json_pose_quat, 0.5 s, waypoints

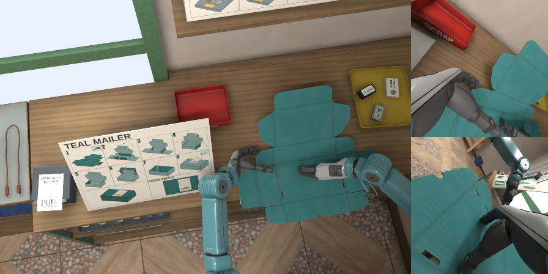R 594 -20 814, 35 1 -94, 6 100 3, 96, tips 15 -13 123, 20 103 125, 4 107 126. L 645 166 864, -3 -96 -29, -77 -16 61, 96, tips 15 12 123, 21 -106 124, 4 -107 126. Base. Camera 322 394 2196, 30 -4 -95, -16 -99 0
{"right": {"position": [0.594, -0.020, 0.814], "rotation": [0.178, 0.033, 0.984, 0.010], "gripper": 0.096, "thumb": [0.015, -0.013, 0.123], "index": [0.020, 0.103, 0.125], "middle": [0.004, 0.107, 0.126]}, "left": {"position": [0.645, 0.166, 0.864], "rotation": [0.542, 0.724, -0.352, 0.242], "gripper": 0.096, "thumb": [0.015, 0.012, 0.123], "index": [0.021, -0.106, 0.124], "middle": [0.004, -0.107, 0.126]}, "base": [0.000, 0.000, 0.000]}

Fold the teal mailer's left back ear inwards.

{"right": {"position": [0.593, -0.021, 0.803], "rotation": [0.172, 0.035, 0.984, 0.013], "gripper": 0.088, "thumb": [0.022, 0.000, 0.126], "index": [0.021, 0.092, 0.128], "middle": [0.004, 0.106, 0.125]}, "left": {"position": [0.612, 0.158, 0.877], "rotation": [0.543, 0.722, -0.354, 0.243]}}
